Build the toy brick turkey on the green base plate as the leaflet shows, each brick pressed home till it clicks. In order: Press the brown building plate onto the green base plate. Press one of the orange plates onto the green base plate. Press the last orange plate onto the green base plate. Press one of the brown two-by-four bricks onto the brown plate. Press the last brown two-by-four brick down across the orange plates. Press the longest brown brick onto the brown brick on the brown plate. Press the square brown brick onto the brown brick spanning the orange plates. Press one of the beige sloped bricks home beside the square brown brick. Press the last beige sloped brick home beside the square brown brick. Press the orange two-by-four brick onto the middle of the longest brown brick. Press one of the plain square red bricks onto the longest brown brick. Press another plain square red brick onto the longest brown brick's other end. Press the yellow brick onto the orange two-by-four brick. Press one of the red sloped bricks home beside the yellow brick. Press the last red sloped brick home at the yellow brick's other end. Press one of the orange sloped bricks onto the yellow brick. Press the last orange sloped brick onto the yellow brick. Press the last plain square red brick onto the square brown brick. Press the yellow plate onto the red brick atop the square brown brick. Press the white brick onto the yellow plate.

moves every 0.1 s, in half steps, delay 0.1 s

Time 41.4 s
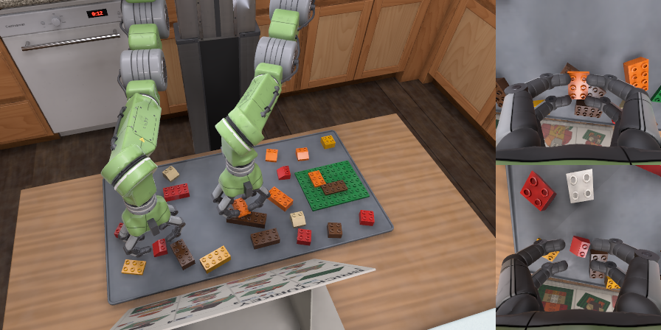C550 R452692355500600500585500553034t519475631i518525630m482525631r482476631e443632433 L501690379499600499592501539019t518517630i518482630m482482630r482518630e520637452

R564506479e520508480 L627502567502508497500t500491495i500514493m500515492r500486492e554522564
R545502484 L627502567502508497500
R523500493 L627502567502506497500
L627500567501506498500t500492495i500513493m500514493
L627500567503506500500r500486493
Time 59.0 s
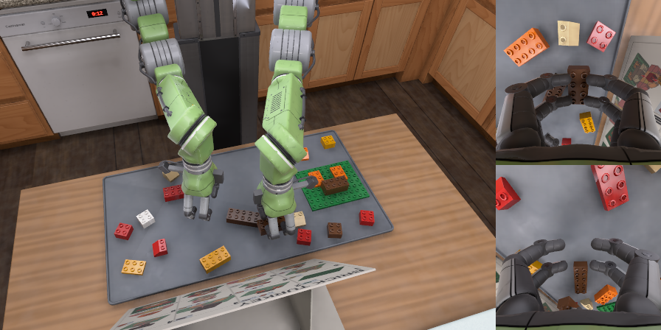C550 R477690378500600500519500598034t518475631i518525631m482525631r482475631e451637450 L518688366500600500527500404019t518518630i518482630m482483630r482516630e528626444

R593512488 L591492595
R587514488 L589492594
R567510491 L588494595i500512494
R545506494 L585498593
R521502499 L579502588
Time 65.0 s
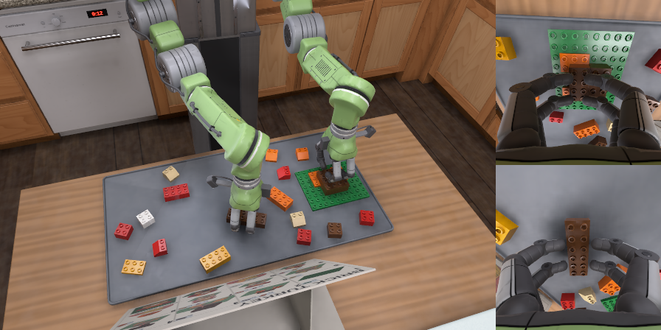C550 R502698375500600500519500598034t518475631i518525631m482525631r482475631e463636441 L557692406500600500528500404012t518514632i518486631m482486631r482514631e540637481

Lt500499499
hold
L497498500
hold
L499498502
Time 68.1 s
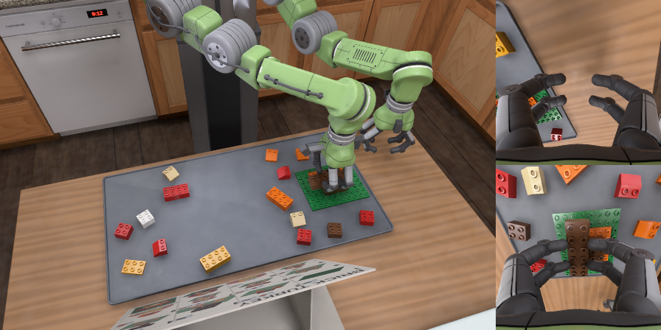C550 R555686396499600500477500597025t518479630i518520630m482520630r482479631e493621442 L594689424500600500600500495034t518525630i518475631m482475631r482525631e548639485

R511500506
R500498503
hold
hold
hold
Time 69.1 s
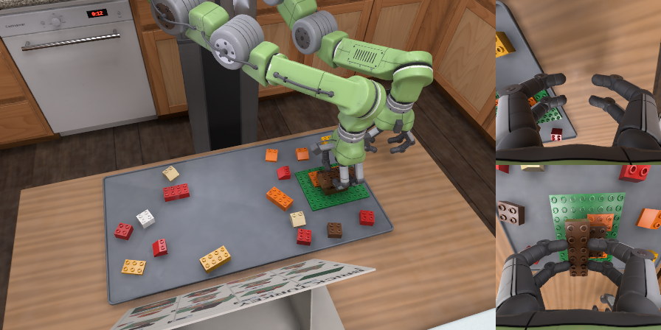C550 R559687397500600500473500596025t518479630i518520630m482520631r482479631e496619442 L594689424500600500600500495034t518525630i518475631m482475631r482525631e548639485

hold
R498506503500498500500
R496514505
R496516505
R496512502
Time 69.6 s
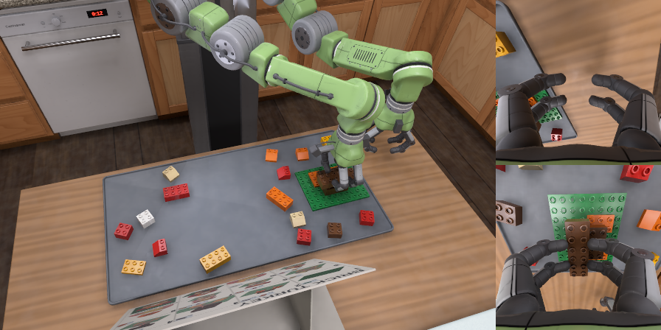C550 R559689398500600500472500596026t518479630i518520630m482520631r482479631e496620442 L594689424500600500600500495034t518525630i518475631m482475631r482525631e548639485

hold
hold
hold
R496516502t500507497i500489495r500512494
R496530502 L499498502
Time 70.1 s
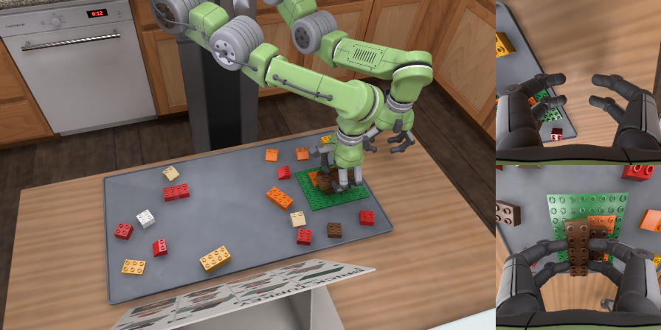C550 R559689397500600500472500596026t518479630i518521630m482520630r482479631e496620442 L594689424500600500600500495034t518525630i518475631m482475631r482525631e548639485

R496540502
R495544504t500508497i500486495m500486494r500513494
R495542504t500509497i500484494m500484494r500515494
R495538504t500511496i500481493m500481492r500518492
R495520504i500480492m500480491r500519491
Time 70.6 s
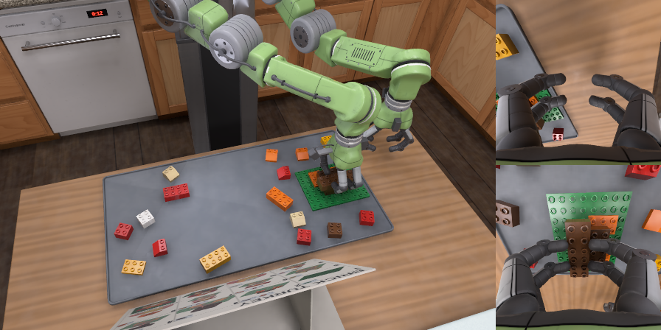C550 R559691397502600499473501596026t518479629i518522628m482522629r482480629e497620441 L593689424500600500600500495034t518525630i518475631m482475631r482525631e548639485

R495504504m500479491
R495502504t500512495i500480491
R495502504
Rt500511495i500481491m500481491r500518491
Rt500510495i500482492m500482491r500517492
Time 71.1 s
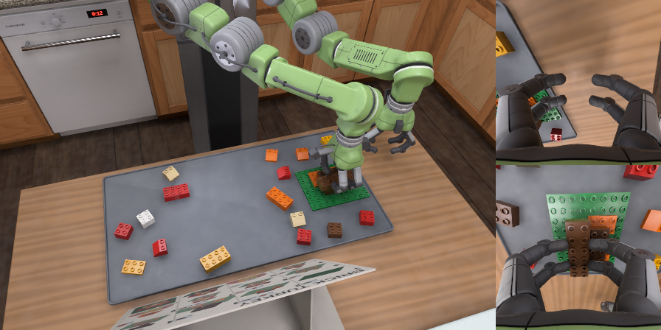C550 R559691397500600500472500596026t518479630i518521630m482521630r482480630e496621442 L594689424500600500600500495034t518525630i518475631m482475631r482525631e548639485

Rt500508496i500487494m500487494r500513494
Rt500503498i500495498m500495498r500505498
R496504502t500499500i500501500m500501500r500499500
hold
Rt500498500i500503500m500502500r500498500
Rt500497500i500503500m500503500r500497500
Rt500493500i500507500m500507500r500493500
Rt500492501i500507500m500509500r500490500
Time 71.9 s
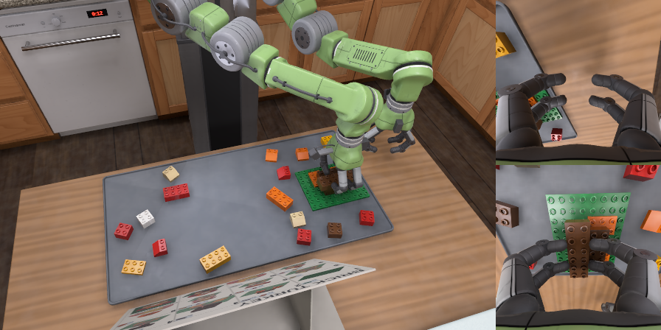C550 R559691397500600500472500596030t518477630i518523630m482523630r482478630e496621442 L594689424500600500600500495034t518525630i518475631m482475631r482525631e548639485

Ri500506501m500506501r500493501
hold
hold
hold
hold
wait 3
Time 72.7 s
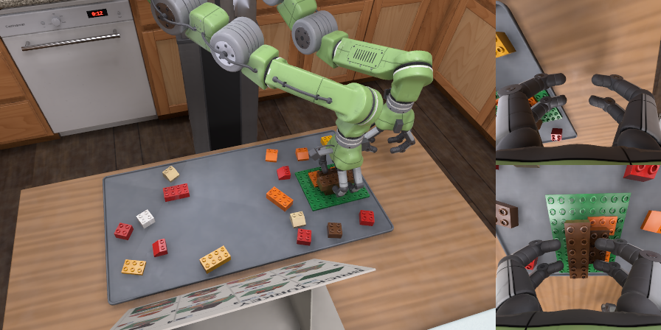C550 R559691397500600500472500596045t518469631i518530631m482530631r482469631e496621442 L594689424500600500600500495034t518525630i518475631m482475631r482525631e548639485

R498486503t500503500i500495500m500495500r500505500
R493474502 L496498499
R475470503500506500500t500504500r500505500 L483492482
R447478507500514500500t500503499i500498499m500498499r500502499 L468486463
R409488511500524500500t500506498i500493497m500493497r500507497 L452480438
R377496512500532500500t500499500i500499500m500499500r500501500 L438478420
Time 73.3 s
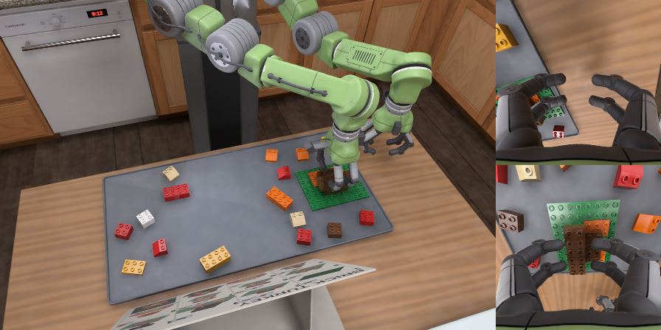C550 R555686398500600500477500597036t518473631i518526630m482526631r482474631e492624444 L591688420500600500600500495034t518525630i518475631m482475631r482525631e548638483

R361504514502538501500t500501500i500495499m500495499r500505499 L429482408
R358508515500538503500t500499501i500503502m500503502r500498502 L426490406
R359512516502538504500r500498501 L427496404
R362512515502538504500m500503501 L429498405
R362512515503538502500 L429502405
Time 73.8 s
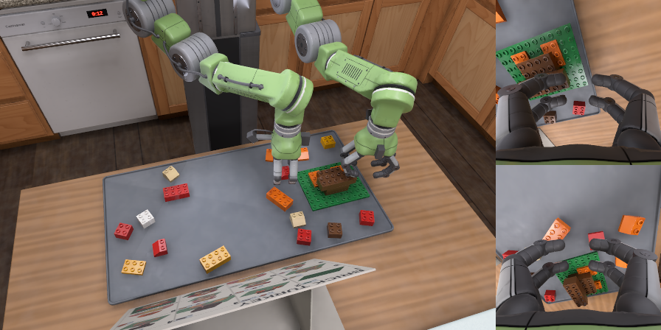C550 R522687401501600499507501600032t518475630i518523630m482524630r482477630e467638455 L574685397500600501600500495034t518525630i518475631m482475631r482525631e548636468

R361512514503538502500 L431506406
R358514515502540504500 L436520416
R358514515500540503500 L445534427
R359514516500538503500 L461540450
R362512515500536503500 L476532469
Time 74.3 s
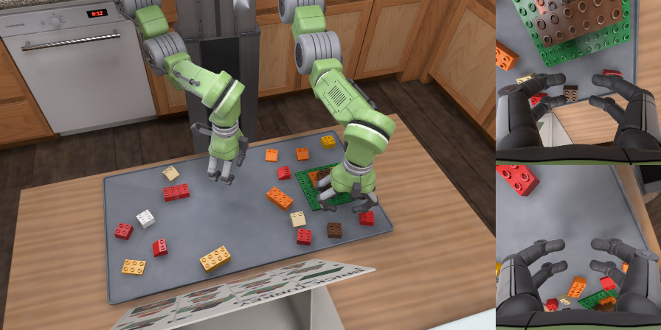C550 R487690404501600500540500592034t518475630i518525631m482525631r482475630e447644469 L558689374500600502600500495034t518525630i518475631m482475631r482525631e545632450

R371512517502536504500 L491518488
R382512516502534504500 L497506498
R409508513500526503500
R437506510500516503500
R467504507500508503500
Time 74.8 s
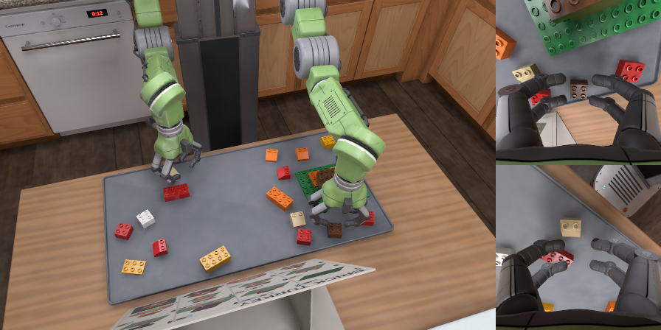C550 R456692408501600500565500576034t518475630i518525631m482525631r482475630e439646481 L554694370500600501600500495034t518525630i518475631m482475631r482525631e543632446

hold
hold
hold
hold
L500498503
